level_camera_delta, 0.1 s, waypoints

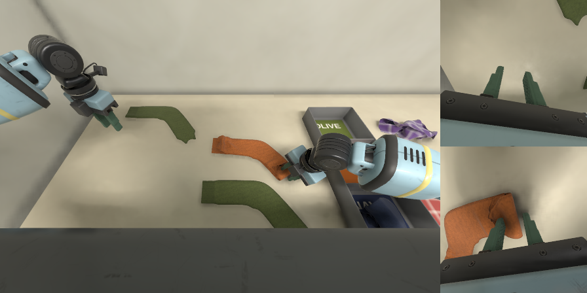R 245 525 264, -13 97 22, 48 25 -84, 33. L -344 372 357, 1 100 1, 94 -1 -33, 36. Base. Head 0 54. Camera 1346, 0 81 59, 100 0 0

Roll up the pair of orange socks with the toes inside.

R500503500499501500500 L500500500 B500500500 E500496
